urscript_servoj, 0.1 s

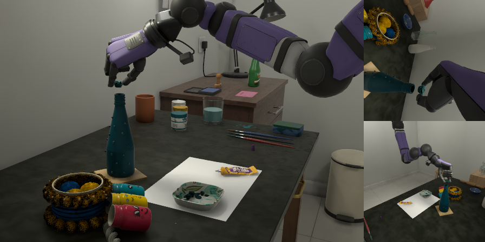R joints 43 35 81 -53 -58 -28, 587 -359 238, 32 -56 -76, 86 52 -2, 5, tips 14 30 122, 15 66 123, 7 34 80, -8 30 72, -18 31 65. Torso joints 295. Base. Camera 412 545 399, 3 -96 -27, -100 -4 3
servoj([0.7472, 0.6174, 1.4182, -0.9311, -1.0146, -0.4957])
rq_move(240)
set_thumb([0.014, 0.030, 0.122])
set_index([0.015, 0.066, 0.123])
set_middle([0.007, 0.034, 0.080])
set_ring([-0.008, 0.030, 0.072])
set_little([-0.018, 0.031, 0.065])
set_torso([0.295])
set_base([0.000, 0.000, 0.0000])

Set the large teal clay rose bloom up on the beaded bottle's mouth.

servoj([0.7495, 0.6065, 1.4136, -0.9137, -1.0039, -0.5191])
rq_move(255)
set_thumb([0.014, 0.034, 0.121])
set_index([0.016, 0.062, 0.122])
set_ring([-0.008, 0.030, 0.071])
set_little([-0.017, 0.031, 0.066])
set_base([0.000, 0.000, -0.0001])
